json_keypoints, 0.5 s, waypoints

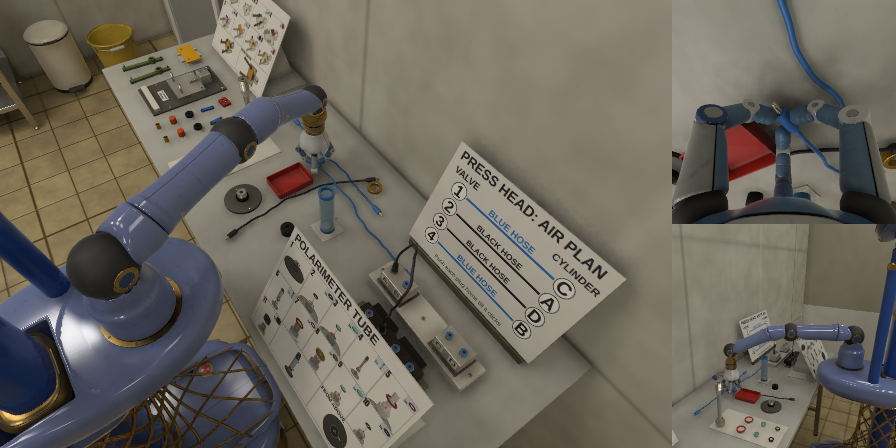R 658 253 12, 0 2 -100, 39 -92 -2, 17, tips 0 -17 131, 14 8 132, -14 7 131. Base. Camera 148 -529 982, 36 47 -81, 80 -60 0
{"arm": {"points": [658.0, 251.0, 132.3, 651.1, 270.3, 12.7, 665.2, 236.6, 12.0], "thumb": [0.0, -17.2, 131.3], "index": [13.7, 8.2, 131.8], "middle": [-14.2, 6.9, 131.2]}, "base": [0.0, 0.0, 0.000]}

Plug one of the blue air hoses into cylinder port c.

{"arm": {"points": [658.0, 249.7, 133.0, 653.8, 262.7, 13.3, 662.2, 242.6, 12.8], "thumb": [0.0, -15.5, 130.2], "index": [8.3, 5.3, 128.4], "middle": [-10.9, 6.3, 128.6]}, "base": [5.8, 33.7, 0.000]}
